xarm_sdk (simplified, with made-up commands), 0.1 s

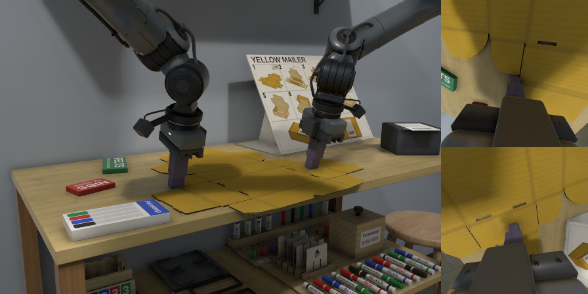R 358 -154 17, 26 0 -97, 97 0 26, 0. L 397 179 14, 26 0 -97, -97 0 -26, 0. Base. Camera -326 535 254, 83 -52 -21, -54 -84 0
right.set_servo_cartesian([357.7, -154.2, 16.5, 164.9, -0.1, 90.2])
right.set_gripper_position(0)
left.set_servo_cartesian([397.3, 179.1, 14.0, -164.9, -0.1, -90.0])
left.set_gripper_position(0)
base.move(0.0, 0.0, 0.0)

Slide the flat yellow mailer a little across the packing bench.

right.set_servo_cartesian([370.2, -160.9, 27.5, 165.3, -0.4, 90.7])
right.set_gripper_position(3)
left.set_servo_cartesian([396.2, 179.0, 13.1, -165.0, -0.2, -89.9])
base.move(0.0, -0.1, 0.0)
